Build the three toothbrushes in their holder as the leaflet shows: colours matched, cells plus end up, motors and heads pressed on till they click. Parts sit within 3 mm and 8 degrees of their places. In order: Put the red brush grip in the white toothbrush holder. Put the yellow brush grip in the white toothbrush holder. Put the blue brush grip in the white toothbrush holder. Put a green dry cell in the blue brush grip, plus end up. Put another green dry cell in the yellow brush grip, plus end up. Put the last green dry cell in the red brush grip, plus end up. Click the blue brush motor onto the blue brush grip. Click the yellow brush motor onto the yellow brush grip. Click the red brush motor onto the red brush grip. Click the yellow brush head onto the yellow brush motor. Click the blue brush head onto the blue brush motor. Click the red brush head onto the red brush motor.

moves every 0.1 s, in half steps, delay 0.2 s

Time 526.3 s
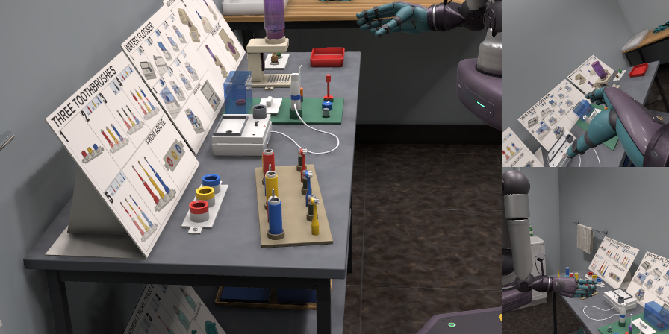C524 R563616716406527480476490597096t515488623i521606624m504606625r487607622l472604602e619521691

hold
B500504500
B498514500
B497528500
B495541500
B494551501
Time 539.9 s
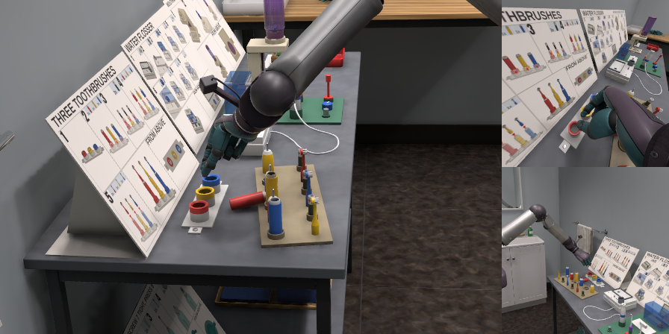C524 R471652601450587493487500599000t515536625i516556626m507544574r490541566l479539559e567555607

R507492504499488502500t500483500i498521500
R511484505499478504500i498519500
R514476508498466508500i499516499
R518472511498458508500i500505499
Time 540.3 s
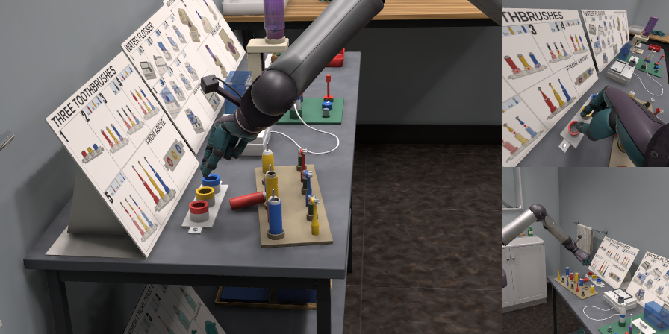C524 R472650601450586490480500598018t515523624i515570627m507544574r490541566l479539559e568553608

R520472510498452508500i500501499
R522474512497448505500
R522474512497448505500
R522476512497448505500
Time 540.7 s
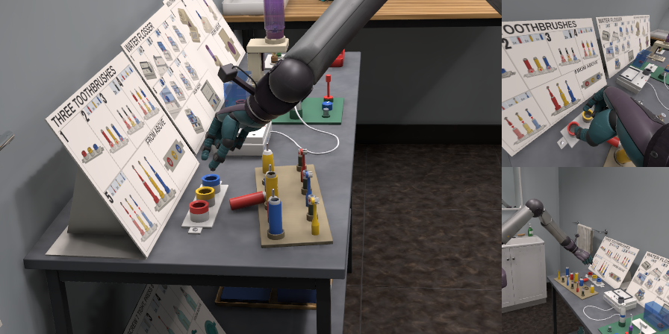C524 R474647602450584478459500591022t515521624i515572625m507544574r490541566l479539559e574546613

R520478511497448503500
R520480511498448501500
R519480513498448501500
R519482513498448501500
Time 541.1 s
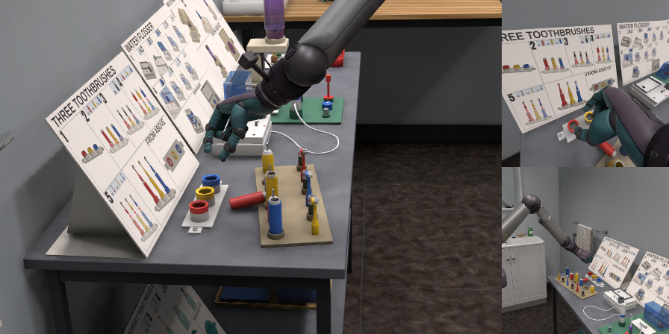C524 R477643603458583462433500574022t515521624i515572625m507544574r490541566l479539559e580541620

R517484513498448501500
R517486515500446500500
R515486514500446500500
R515486514502448501500
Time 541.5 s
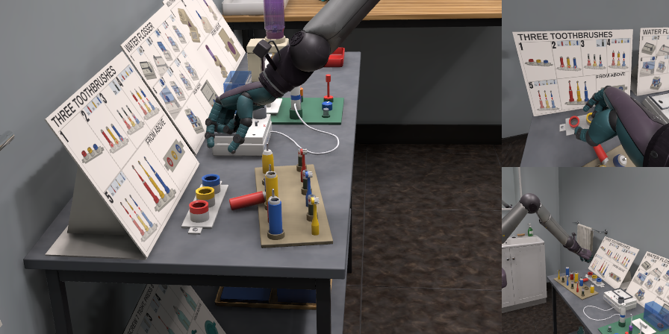C524 R480641605471582451414500552022t515521624i515572625m507544574r490541566l479539559e584541630

R515488512502448499500
R515492512502448499500
R515492512504448499500
R513494512504448499500
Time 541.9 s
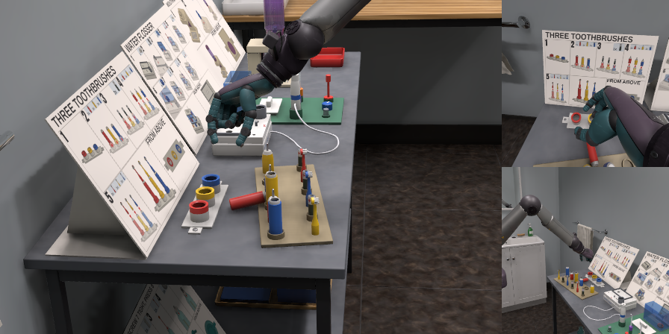C524 R482639606484583447404500529022t515521624i515572625m507544574r490541566l479539559e586543637

R513494512506448500500e488520513
R514496510506448500500
R512496509508448500500
R512498507508450500500
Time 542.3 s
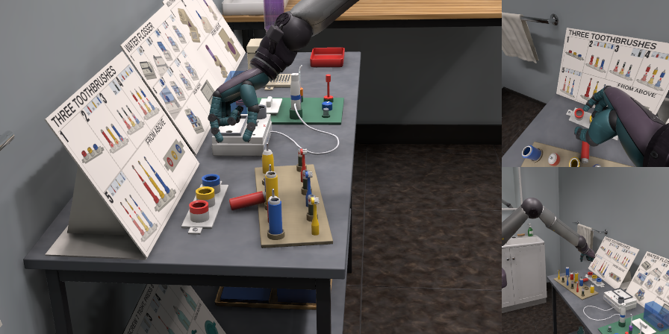C524 R485639608500585447400500501022t515521624i515572625m507544574r490541566l479539559e585546640

R512500507510450503500
R513502506512450503500
R511502505512448503500
R511504505511448505500
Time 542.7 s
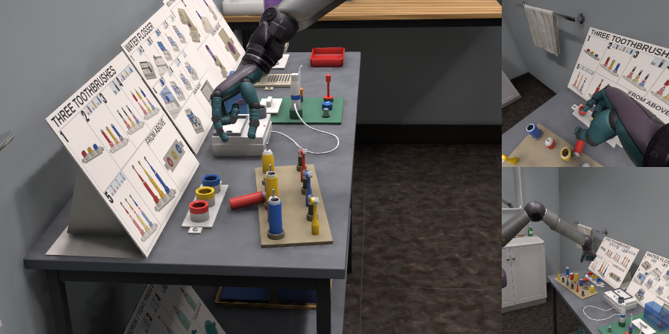C524 R487639610513588453404500474022t515521624i515572625m507544574r490541566l479539559e582550641

R511506505511450505500
R512506503512450507500
R510506501512450509500
R510508501512450509500
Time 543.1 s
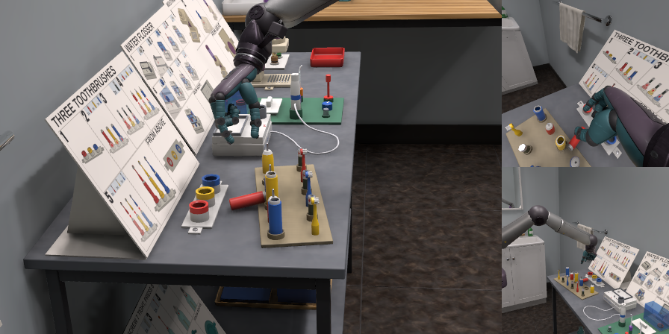C524 R489640611522591464415500448022t515521624i515572625m507544574r490541566l479539559e579555641

R510510501511452511500
R510512501513452512500
R510512501513452514500
R510514501512450516500
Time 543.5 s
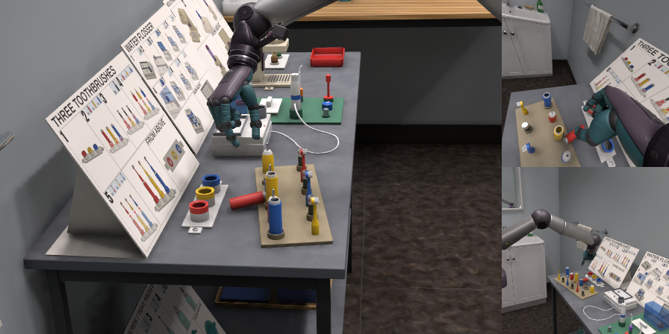C524 R490642612524595479434500425022t515521624i515572625m507544574r490541566l479539559e575559641

R508516500510452515500
R508516500510452517500
R509518498509452519500
R509518498509452521500
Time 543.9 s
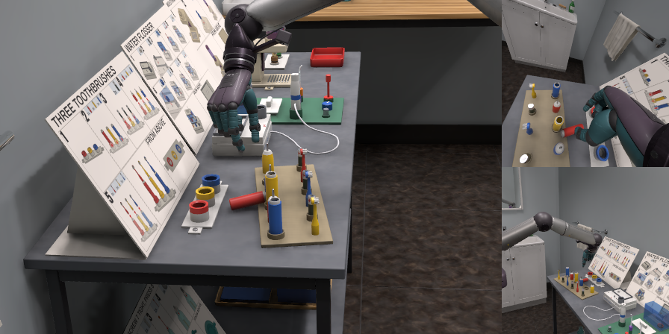C524 R491645612520598490456500410022t515521624i515572625m507544574r490541566l479539559e572563640

R509520498507452520500
R509522498506454522500
R507524498505454522500
R506522500502454523500
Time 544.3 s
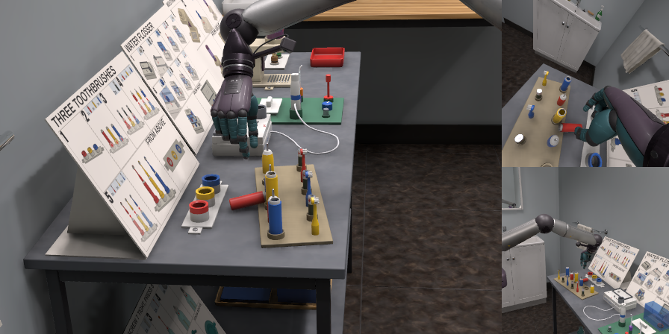C524 R492648612511599497477500403022t515521624i515572625m507544574r490541566l479539559e571566639

R506524500502454525500
R508524500500456525500
R508522500499464520500
R506516500500474516500
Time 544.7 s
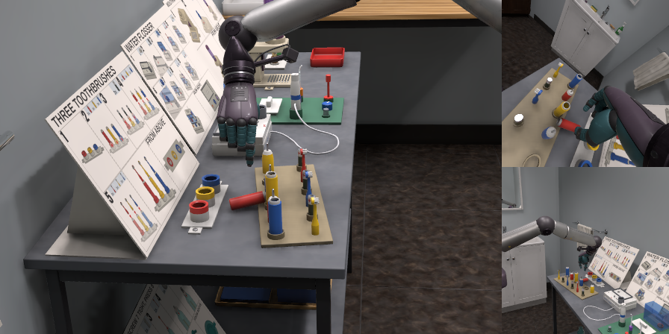C524 R492652612498600500502500400022t515521624i515572625m507544574r490541566l479539559e570568640

R504508499499484510500
hold
hold
hold
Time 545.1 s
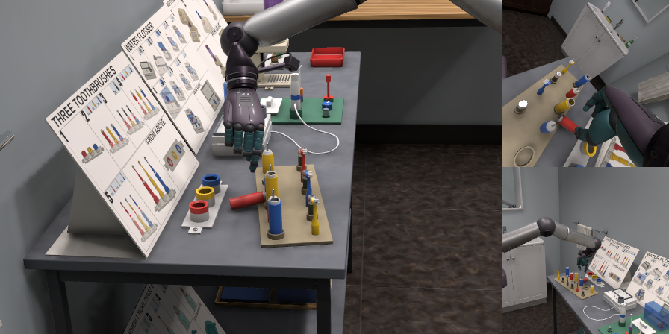C524 R492654612491600499514500401022t515521624i515572625m507544574r490541566l479539559e571569641

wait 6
R502498499
hold
hold
R501516498
R501534498499500504500
R499558498500502506500
R499572498500502508500
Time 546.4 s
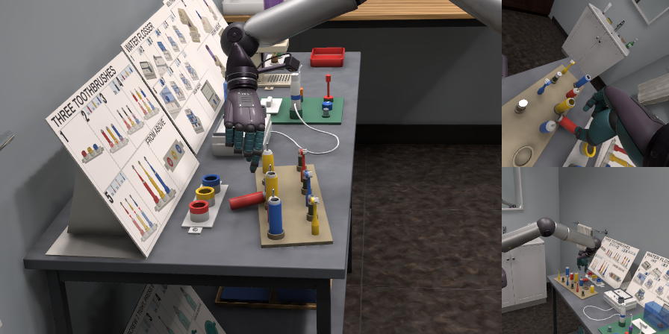C524 R492656612491600499514500401022t515521624i515572625m507544574r490541566l479539559e570570641

R497576497500502508500
R497574497t500505500i500495500
R496562499
R496548499t500505500i500495500
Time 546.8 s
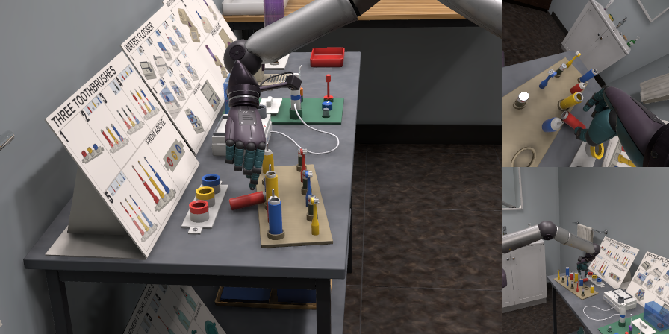C524 R491667612487599499513500401021t515522624i515572625m507544574r490541566l479539559e569576643

R498528499499500502500t500504500i500495500
R501514498t500504500i500495500
Rt499504500i500495500
Rt499504500i500495500
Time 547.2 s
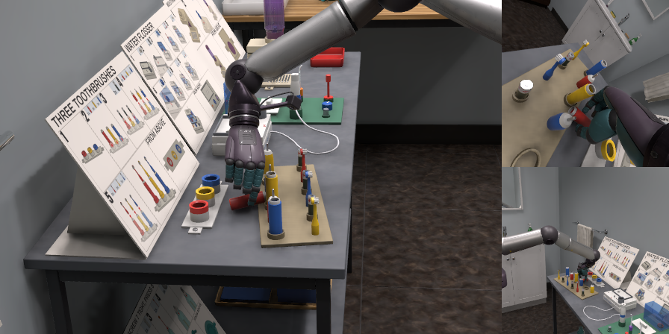C524 R490673612486599498513500401013t515527624i515566626m507544574r490541566l479539559e567580643

Rt500503499i500496499
Rt501508497i501491497m500500498r500500498l500500498
Rt501514496i502487495m500500497r500500497
Ri502487496l501500497
Rt502514496i502487496m500500497r500500497l501501497
Rt502514496m500500497r500500497
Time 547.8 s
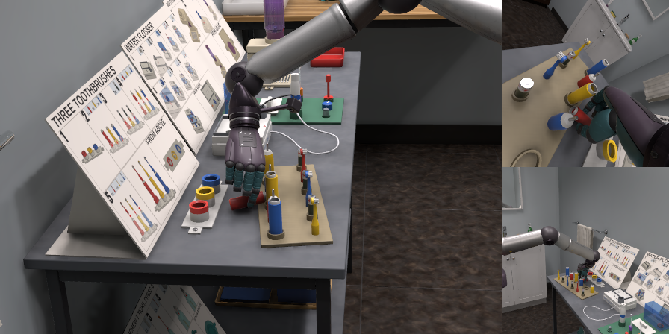C524 R490674611486599498513500401009t515529624i515562625m507544572r490541563l479539557e567580643

R502494501m500500497l501501498
R500474500m500500497r500500497l500500498
R496448499
R490414497500504500500m500500497r500501497l500500498
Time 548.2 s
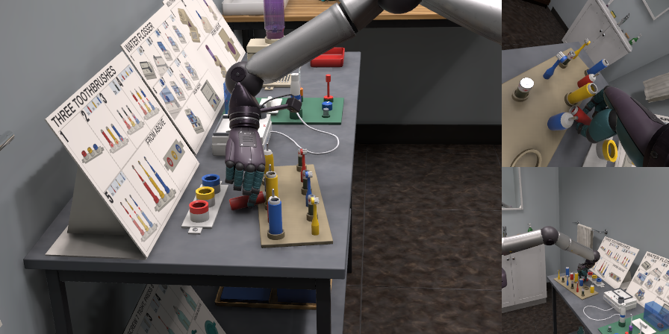C524 R490673611486599498514500401009t516530624i515562625m507544569r490541560l479540554e568580643

R485394496501508496500
R481406495501520490500m500500497r500501498l500501498
R481430495500532484500
R482456497499542479500m500500497r499501498
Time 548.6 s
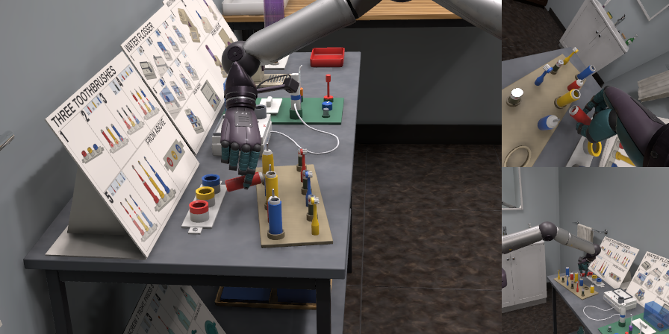C524 R488658611489599499507500400009t516530624i515562625m507544565r490541557l479540552e569572641

R486470498499546479500
R488476499497548479500m500501499l500501499
R488478499497548481500
R486482498495550480500
